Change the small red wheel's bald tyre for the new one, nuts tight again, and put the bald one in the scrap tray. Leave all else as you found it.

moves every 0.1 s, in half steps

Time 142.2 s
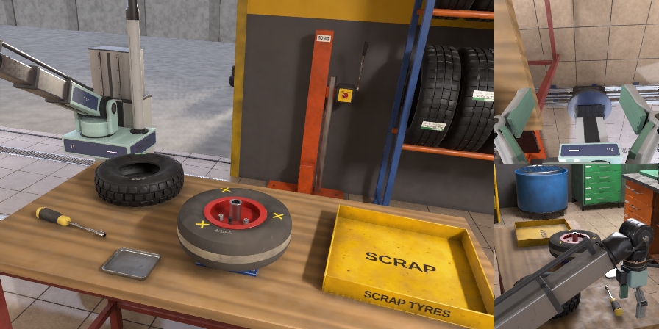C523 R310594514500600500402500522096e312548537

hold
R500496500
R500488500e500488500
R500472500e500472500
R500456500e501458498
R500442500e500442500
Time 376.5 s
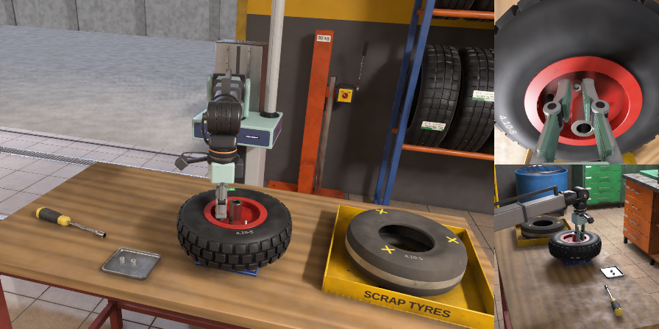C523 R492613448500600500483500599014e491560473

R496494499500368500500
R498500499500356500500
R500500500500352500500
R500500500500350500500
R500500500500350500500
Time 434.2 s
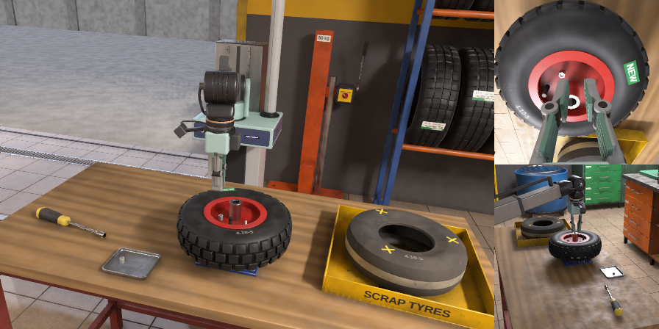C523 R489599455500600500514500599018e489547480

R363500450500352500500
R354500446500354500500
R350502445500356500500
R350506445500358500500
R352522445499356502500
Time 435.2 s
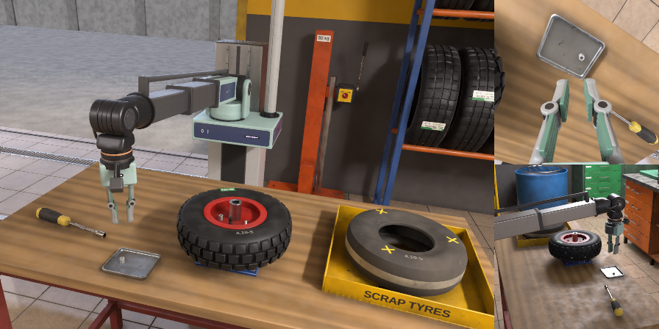C523 R436615436500600501409501459018e442559460

R481604493497350501500
R493590497497352501500
R498574499500380500500
R500560500500416500500
R502538501500452500500
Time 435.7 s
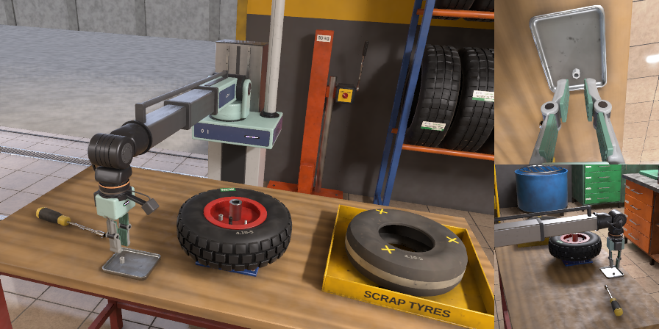C523 R435631435500600500467500406018e440575459

R502520501
hold
hold
hold
R500514500
R500526500500502500500
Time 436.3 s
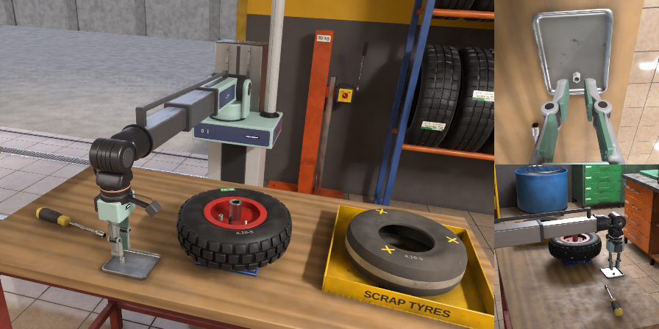C523 R435634435500600500476500403018e440577460

R498534499
R498530499
R500522500
R500516500
hold
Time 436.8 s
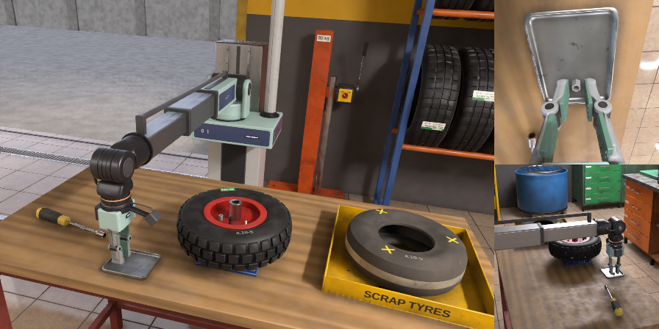C523 R435639435500600500476500403018e440582460

hold
hold
hold
R500500500500500500482
hold
hold
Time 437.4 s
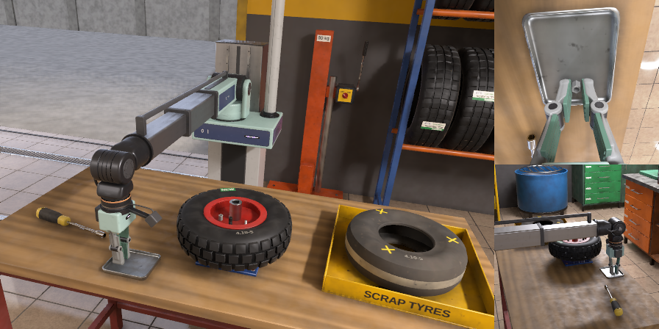C523 R435640435500600500476500403009e440583460

hold
hold
hold
R500480500
R500444500500502500500
R502400501500508500500
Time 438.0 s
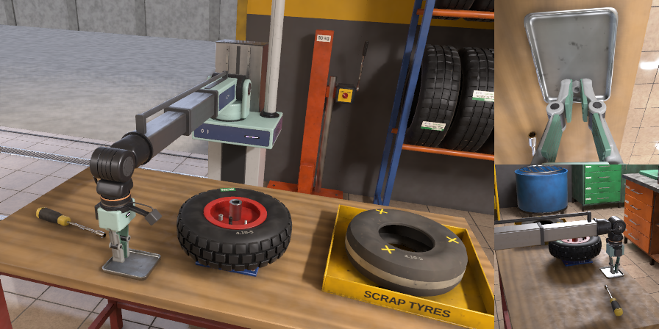C523 R435639435500600500476500403009e440580460

R504364501500514500500
R518346503500518500500
R540342507500518500500
R576360510500520500500
R612390515500520500500
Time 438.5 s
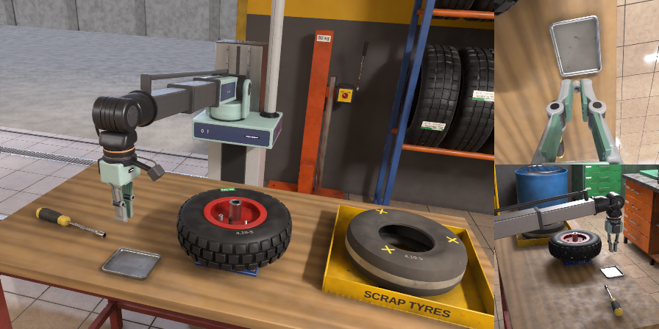C523 R440608436500600500465500406009e445555460

R642426520500520500500
R660460523502520501500
R669482524500520500500
R671494523501520498500
R669498524501520498500
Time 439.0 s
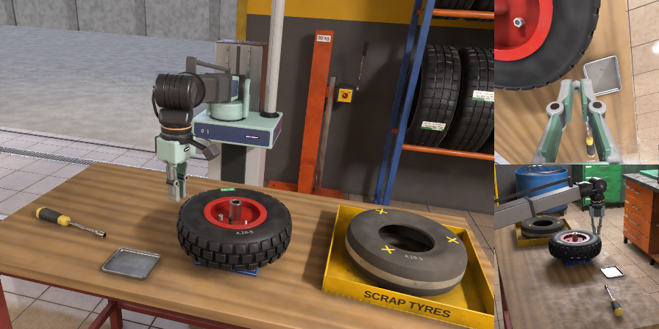C523 R471599440499600500452499412009e473546465

R660500523501520498500
R644502521500520500500
R622502517500520500500
R598508514500520500500
R577520510501520498500
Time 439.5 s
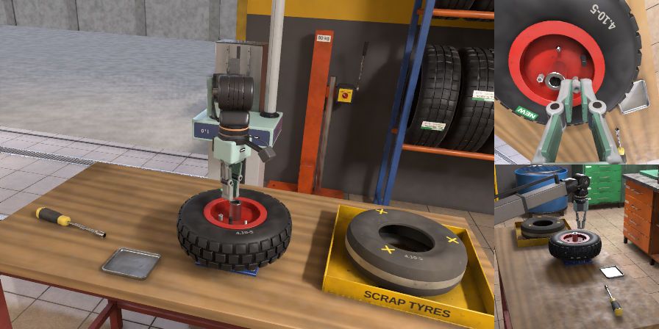C523 R499599444499600500440499420009e498547469

R557536507501518498500
R536552505501516498500
R520558503
R508554501
R502540501
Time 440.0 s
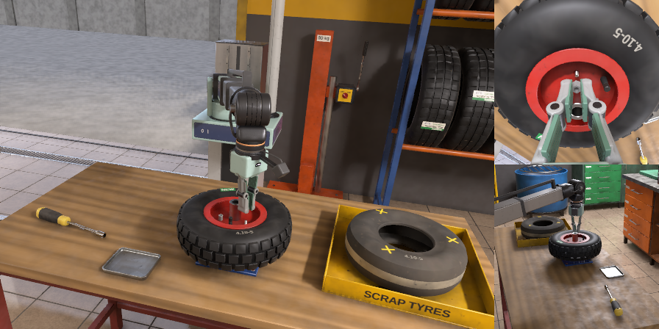C523 R507608445500600500433500426009e504555470

R500522500
hold
hold
hold
hold
R500504500
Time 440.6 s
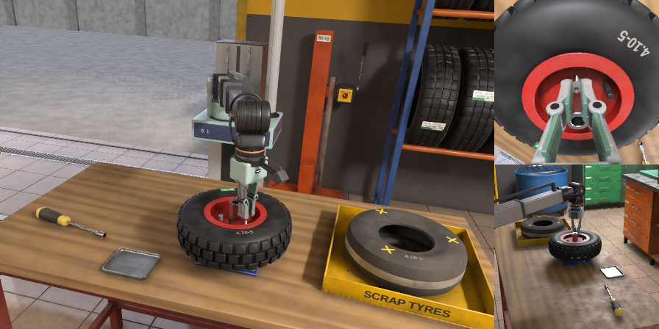C523 R507611445500600500432500426009e504557470

R500510500
R500514500
R500516500
R500514500
R500512500
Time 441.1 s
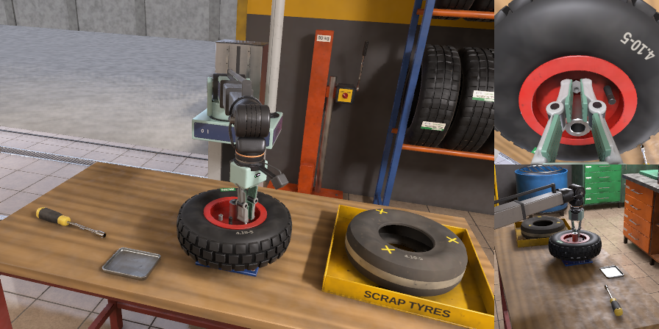C523 R507613445500600500432500426009e504559470

hold
hold
R500504500500550500500
R500504500500598500500
R500504500500638500500
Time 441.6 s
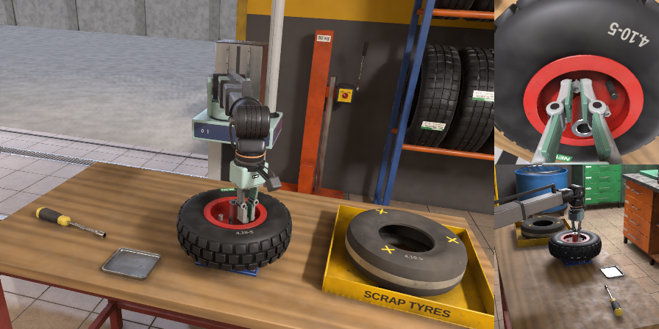C523 R507614445500600500419500441009e504560470

R500504500500654500500
R500504500500658500500
R498504499500660500500
R498504499500660500500
R497504501497662501500
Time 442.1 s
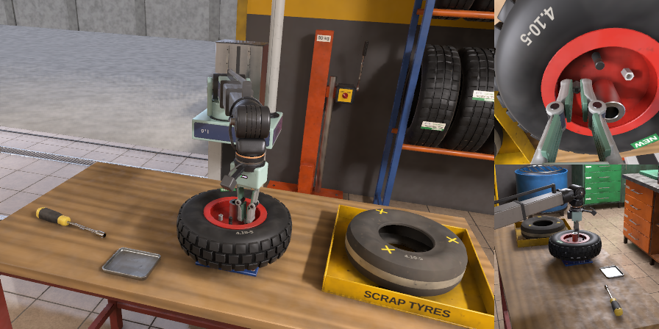C523 R507614445500600500415500552009e504560469

R497504501500662500500
R499504502500662500500
R499504502497662501500
R497504501499660502500
R497504501500660500500
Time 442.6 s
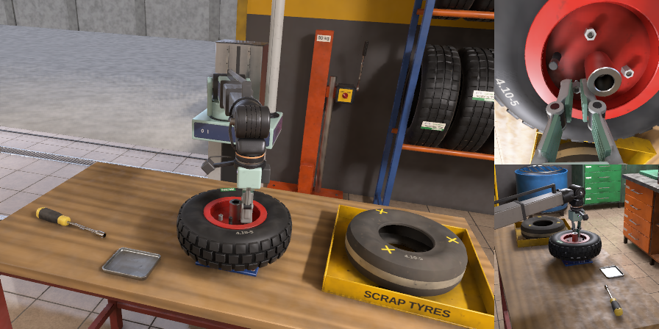C523 R507614445500600500497500600009e504560469

R497504501500662500500
R497504501500662500500
R497504501500652500510
R497504501500612500505
hold
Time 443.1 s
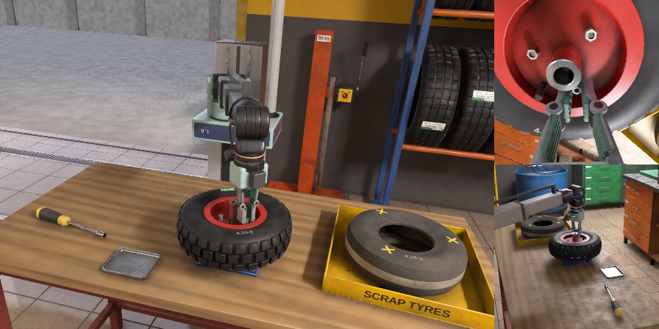C523 R507614445500600500585500553011e504560470

hold
R502498501500504500500
R503488499500476500500
R503480499500444500500
R503482497500406500500
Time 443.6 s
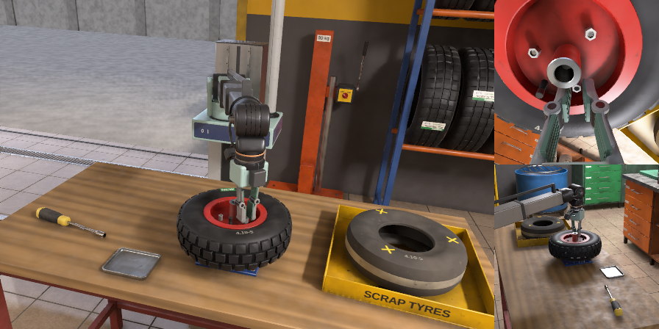C523 R507613445500600500582500558014e504559470

R503490499500378500500
R503498499500360500500
R501500498500352500500
R500500500500350500500
R500500500499350502500
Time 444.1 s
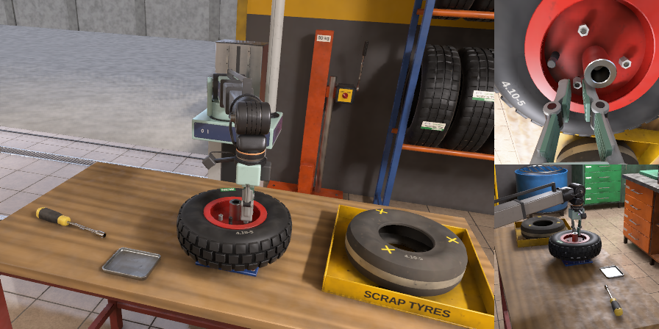C523 R507612445501600500509500600014e504558469

R500500500499350502500
R500500500500350500500
R498500499500348500500
R500500500500348500500
R500500500500348500500
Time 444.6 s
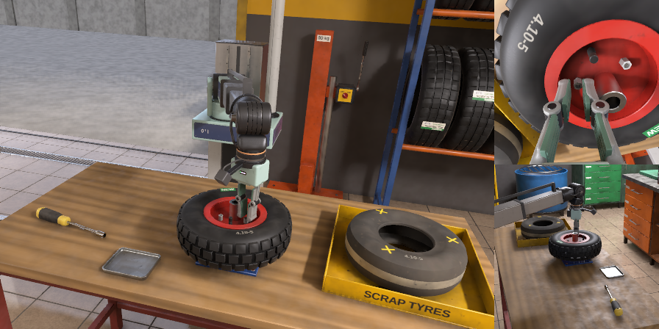C523 R507612445500600500413500549014e505558469

R500500500500350500500
R500500500500350500500
R498500499500350500500
R500500500500348500500
R500500500500348500500
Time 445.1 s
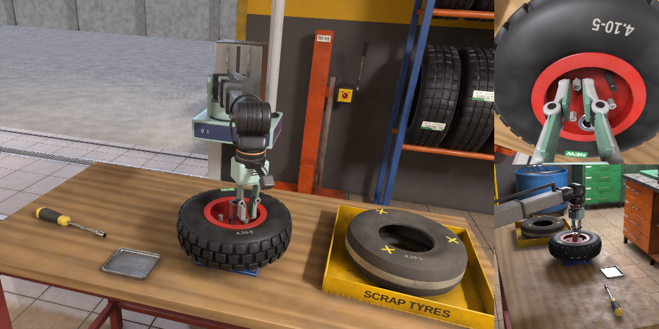C523 R507612445500600500414500449014e505558469

R499500502500348500500
R497502501500354500500
R497508501500376500500
R497514501500406500500
R499514502500442500500
